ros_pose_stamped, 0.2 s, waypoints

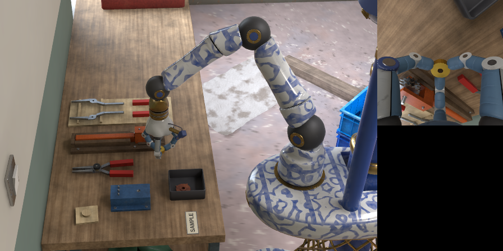R 495 -111 54, -1 0 -100, 94 33 -1, 25, tips 0 -20 131, 18 11 131, -18 10 131. Base. Camera 545 1408 1375, -7 -78 -62, -100 8 1
pose: {position: {x: 0.4954, y: -0.1113, z: 0.0536}, orientation: {x: -0.577, y: -0.817, z: 0.000, w: 0.005}}
gripper: {position: 0.0246}
thumb: {thumb_x: 0.0000, thumb_y: -0.0198, thumb_z: 0.1311}
index: {index_x: 0.0178, index_y: 0.0106, index_z: 0.1314}
middle: {middle_x: -0.0180, middle_y: 0.0098, middle_z: 0.1312}
base: {forward: 0.0000, left: 0.0000, turn_left: 0.000}

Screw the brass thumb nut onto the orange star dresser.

pose: {position: {x: 0.4965, y: -0.1188, z: 0.0818}, orientation: {x: -0.495, y: -0.869, z: 0.001, w: 0.004}}
gripper: {position: 0.0097}
thumb: {thumb_x: 0.0000, thumb_y: -0.0126, thumb_z: 0.1270}
index: {index_x: 0.0058, index_y: 0.0036, index_z: 0.1232}
middle: {middle_x: -0.0061, middle_y: 0.0038, middle_z: 0.1243}
base: {forward: -0.0002, left: 0.0001, turn_left: 0.000}
